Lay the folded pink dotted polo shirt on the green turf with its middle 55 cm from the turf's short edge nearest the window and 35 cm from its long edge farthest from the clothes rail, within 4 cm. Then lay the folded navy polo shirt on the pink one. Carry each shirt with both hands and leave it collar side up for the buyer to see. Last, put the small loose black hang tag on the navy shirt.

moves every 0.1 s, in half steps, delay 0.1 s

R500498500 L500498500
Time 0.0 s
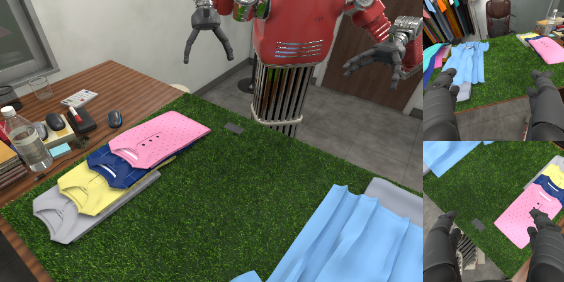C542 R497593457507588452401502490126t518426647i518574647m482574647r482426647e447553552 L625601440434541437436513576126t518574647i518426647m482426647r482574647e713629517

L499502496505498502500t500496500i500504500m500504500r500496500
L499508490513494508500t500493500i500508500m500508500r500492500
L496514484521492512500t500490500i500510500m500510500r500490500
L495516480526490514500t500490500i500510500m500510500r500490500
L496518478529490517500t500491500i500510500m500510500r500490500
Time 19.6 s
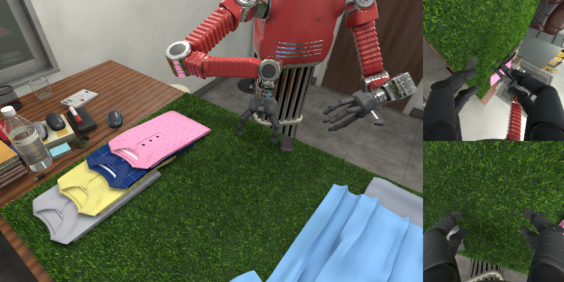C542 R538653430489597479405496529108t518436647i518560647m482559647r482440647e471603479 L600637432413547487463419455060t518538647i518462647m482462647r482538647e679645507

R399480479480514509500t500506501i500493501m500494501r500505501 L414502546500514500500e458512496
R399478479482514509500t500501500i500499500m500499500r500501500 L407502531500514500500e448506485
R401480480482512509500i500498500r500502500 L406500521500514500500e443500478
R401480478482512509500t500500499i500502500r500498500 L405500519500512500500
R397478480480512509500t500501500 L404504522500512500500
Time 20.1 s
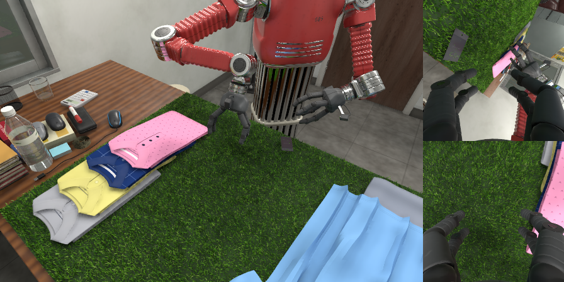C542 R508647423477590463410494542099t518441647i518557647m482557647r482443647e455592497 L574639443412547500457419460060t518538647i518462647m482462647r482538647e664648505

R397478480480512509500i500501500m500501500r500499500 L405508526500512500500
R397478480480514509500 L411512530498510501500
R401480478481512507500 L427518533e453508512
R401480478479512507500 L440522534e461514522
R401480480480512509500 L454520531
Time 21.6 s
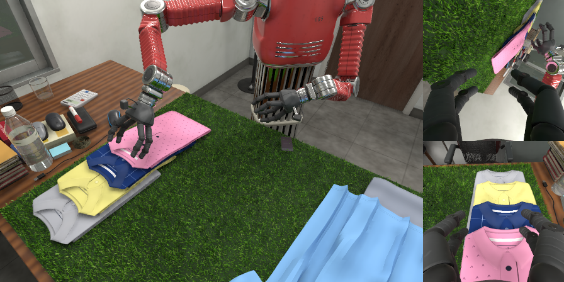C542 R426645404456570444421500562099t518442647i518558647m482558647r482442647e446579515 L546646454412546506455418464060t518538647i518462647m482462647r482538647e649650507

R457506492
hold
R498498501
hold
hold
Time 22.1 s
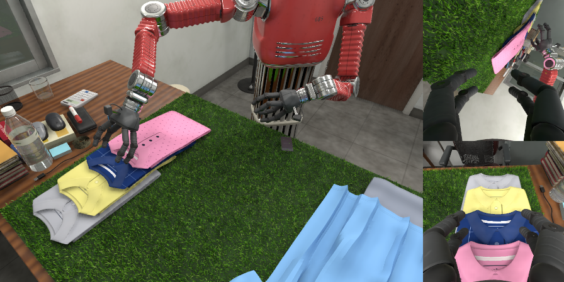C542 R419647402456570443421500562099t518442647i518558647m482558647r482442647e447580514 L546646454412546506455418464060t518538647i518462647m482462647r482538647e649650507

hold
hold
L501496502
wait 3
R494510496
R490522491
R491532486
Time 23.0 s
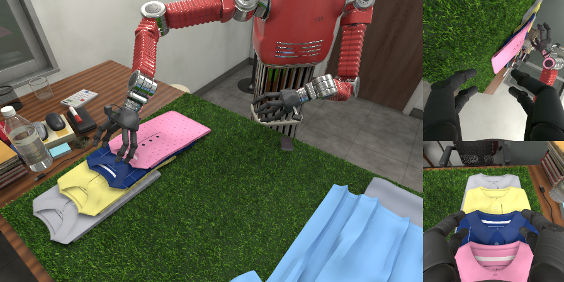C542 R418648402456569444421500562099t518442647i518558647m482558647r482442647e447582513 L546645455412546506455418464060t518538647i518462647m482462647r482538647e649650506

R492534490
R497534497
R504528505
R514516516 L498496501
R524504525
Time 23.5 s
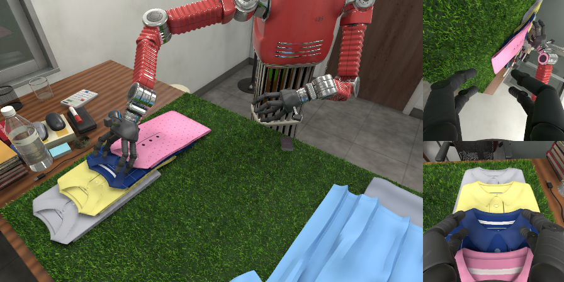C542 R417657400455569443421500562099t518442647i518558647m482558647r482442647e448585511 L546645454412546506455418464060t518538647i518462647m482462647r482538647e649650506

R529500534
R532498537 L501498502
R540498541
R546500545
R547500549
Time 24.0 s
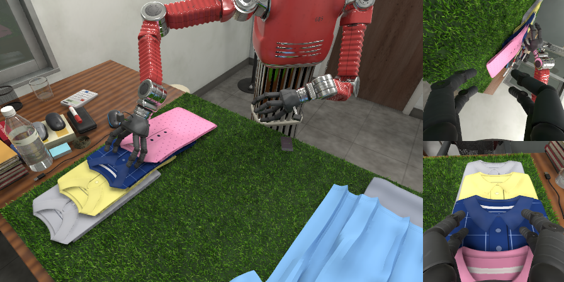C542 R427657410455569443421500562099t518442647i518558647m482558647r482442647e446579517 L546645454412546506455418464060t518538647i518462647m482462647r482538647e649650506

R547500549r500500499
R547502549
R546502545
R542504540
R534504535
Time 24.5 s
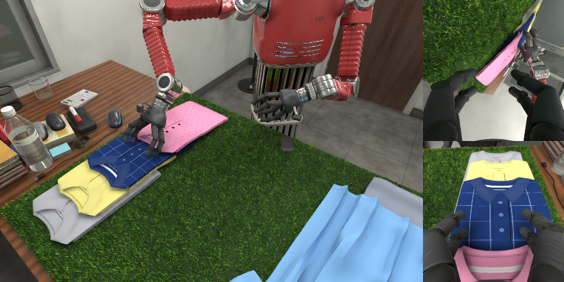C542 R439658422455569443421500562099t518442647i518558647m482558647r482442646e445573522 L546645454412546506455418464060t518538647i518462647m482462647r482538647e649650506

R518502521
hold
R500498500r500500501
hold
hold
R494480502501498491500t500502500i500499500m500498500r500502500
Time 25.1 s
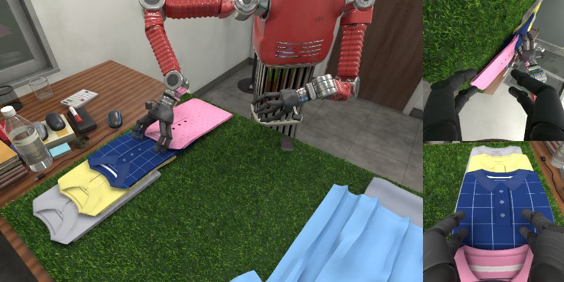C542 R443659426456569443421500562099t518442647i518558647m482558647r482442647e444572523 L546645455412546506455418464060t518538647i518462647m482462647r482538647e649650506

R487464507501496480500t500505500i500496500m500495500r500506500e497466533
R490458519501494472500t500508500i500492500m500492500r500509500e498452543
R495466538501492468500t500510500i500490500m500490500r500511500
R500476559502490463500t500508500i500489500m500489500r500511500
R507488572502490465500t500506500i500489500m500488500r500511500
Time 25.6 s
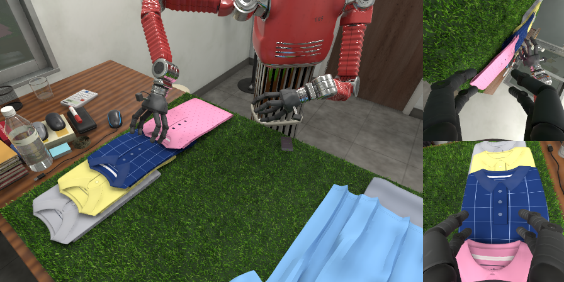C542 R441651432475578443420517558082t518452647i518549647m482549647r482452647e445557534 L545645454412546506455418464060t518538647i518462647m482462647r482538647e649649506

R508494557501494474500t500504500i500489500m500488500r500510500
R506496534501496485500t500505500i500495500m500495500r500505500
R504498524500498489500t500507500i500495500m500495500r500504500
R504498522501498491500t500504500
R502498525501498491500t500505500m500498500
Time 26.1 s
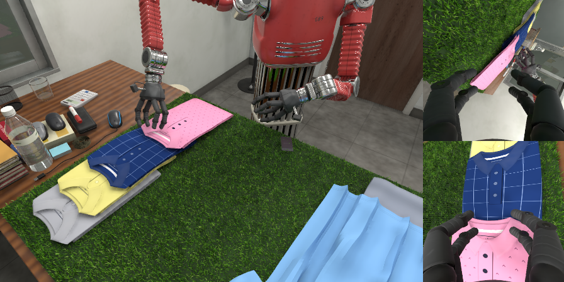C542 R443650443492581442422531554062t518460647i518538647m482538647r482463647e447547539 L546645454412546506455418464060t518538647i518462647m482462647r482538647e649649506

R504500524501498491500i500495499m500495499r500505499
R507500525502496489500t500507499i500490498m500490498r500510498e517456475
R504498522501496491500t500501500i500499500m500499500r500501500e520450461
R494494519501500496500i500503501m500503501r500497501e512470485
R496496518500500494500i500505501m500506501e497508527
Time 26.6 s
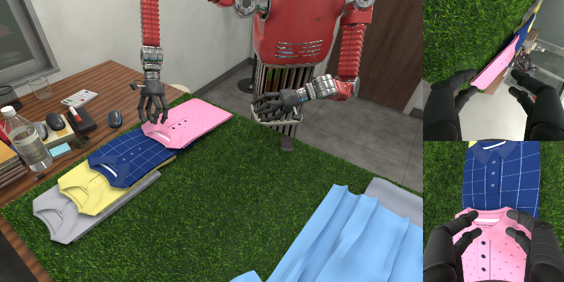C542 R444650449500582443423536553050t518466646i518532646m482531646r482469646e451537534 L546645454412546506455418464060t518538647i518462647m482462647r482538647e649649506

R505498520499498492500
R507498521500496489500
R506496517501498491500
R504498516502498493500e496520531
R502498518502498493500e497516529
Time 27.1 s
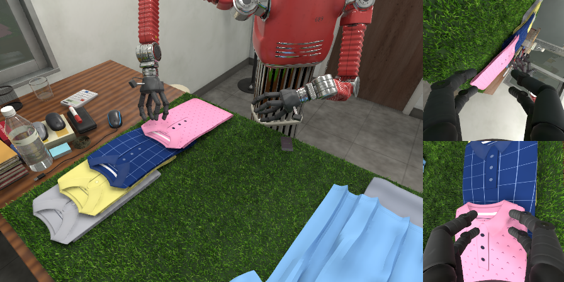C542 R445650454506582443426542552055t518464647i518536647m482536646r482465647e449544546 L545645455412546506455418464060t518538647i518462647m482462647r482538647e649650506

R502498518499498492500e498518530
R503498520499498492500
R504498522501498491500
R506498540503496484500e502524548
R508498563501494474500e507532568
